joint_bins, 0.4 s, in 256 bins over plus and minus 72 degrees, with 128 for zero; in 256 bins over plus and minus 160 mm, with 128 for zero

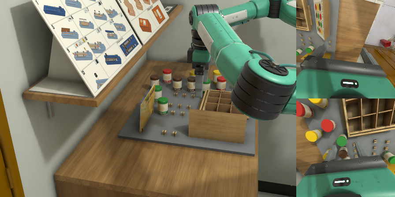R joints 102 55 -106 98 -80 87 -139, 588 -338 136, -9 1 -100, 0 100 1, 60. L joints 107 39 -88 105 -74 98 -112, 543 154 280, 0 0 -100, 0 100 0, 110. Torso joints 639. Base. Camera 425 1141 723, 25 -86 -44, -96 -27 -2

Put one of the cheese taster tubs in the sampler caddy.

124 130 129 107 123 123 106 140 128 128 128 128 128 128 128 255 129 128 128 128
